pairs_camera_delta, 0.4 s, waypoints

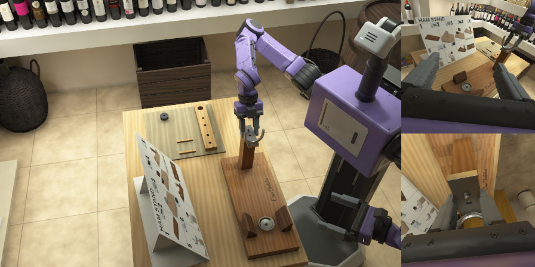R 178 -3 1479, 8 89 45, 98 -16 13, 40. L 354 215 1115, -83 -25 50, 53 -64 56, 94. Camera 1311, -1 -68 -73

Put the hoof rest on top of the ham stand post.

R: position x=+0 y=+2 z=+2 rotation rx=-0.2 ry=+0.0 rz=+0.0 grip=-40 | L: position x=+0 y=+0 z=+0 rotation rx=+0.0 ry=-0.1 rz=-0.1
